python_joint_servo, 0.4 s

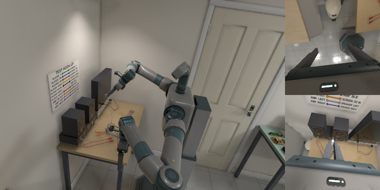R joints 101 28 -81 125 -112 100 93, 597 -79 1237, 61 0 -79, 0 -100 0, 11. L joints 78 90 -66 142 -80 98 -127, 332 421 1115, 0 0 -100, 0 -100 0, 128. Torso joints 803. Base. Camera 209 1126 1918, 8 -88 -46, -98 -16 13
right.servo_j([1.767, 0.496, -1.413, 2.190, -1.949, 1.743, 1.626])
right.gripper.move(0.011)
left.servo_j([1.369, 1.565, -1.150, 2.484, -1.397, 1.704, -2.211])
left.gripper.move(0.128)
torso.move(0.803)
base.move(0.000, 0.000, 0.000)

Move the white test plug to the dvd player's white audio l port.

right.servo_j([1.950, 0.503, -1.389, 2.121, -1.800, 1.737, 1.571])
right.gripper.move(0.000)
left.servo_j([1.369, 1.564, -1.149, 2.483, -1.398, 1.705, -2.211])
